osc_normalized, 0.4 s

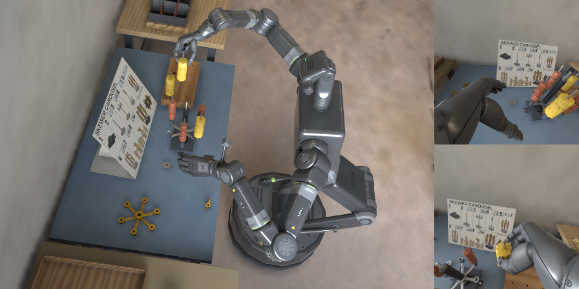R 602 -170 322, 8 52 -85, 99 -16 0, 20, tips 16 23 124, 16 70 125, 7 45 63, -10 42 56, -22 41 51. L 484 219 215, 12 -69 -72, -99 -17 0, 96, tips 15 12 123, 21 -106 124, 4 -106 125, -13 -107 122, -28 -104 102. Base. Camera 463 1163 1626, -3 -58 -81, -99 -11 11

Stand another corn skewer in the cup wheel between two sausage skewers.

[0.231, 0.507, 0.062, -0.003, 0.013, 0.433, 0.91, 0.000, 0.000, 0.000, 0.000, 0.000, 0.000, 0.000, 0.000, 0.000, 0.000, 0.000, 0.000, 0.000, 0.000, 0.000, 0.001, 0.003, -0.001, 0.000, 0.000, 0.000, -1.00, 0.000, 0.000, 0.000, 0.000, 0.000, 0.000, 0.000, 0.000, 0.000, 0.000, 0.000, 0.000, 0.000, 0.000, 0.000, 0.000, 0.000, 0.000]
